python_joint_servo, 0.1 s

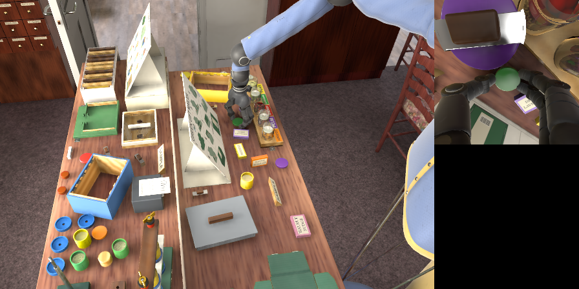R joints 83 45 -126 74 -51 6 -36, 774 -497 802, 0 0 -100, -93 37 0, 42, tips 0 -33 176, 15 32 178, -15 32 178. Torso joints 884. Base. Camera 380 728 1956, 26 -65 -72, -93 -38 0
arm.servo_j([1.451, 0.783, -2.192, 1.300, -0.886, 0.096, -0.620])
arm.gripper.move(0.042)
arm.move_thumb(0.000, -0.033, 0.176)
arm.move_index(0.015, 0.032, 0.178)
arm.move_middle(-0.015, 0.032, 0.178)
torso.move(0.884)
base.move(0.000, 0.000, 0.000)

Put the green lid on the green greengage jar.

arm.servo_j([1.456, 0.787, -2.191, 1.309, -0.889, 0.092, -0.619])
arm.gripper.move(0.027)
arm.move_thumb(0.000, -0.006, 0.167)
arm.move_index(0.015, 0.011, 0.172)
arm.move_middle(-0.015, 0.011, 0.172)
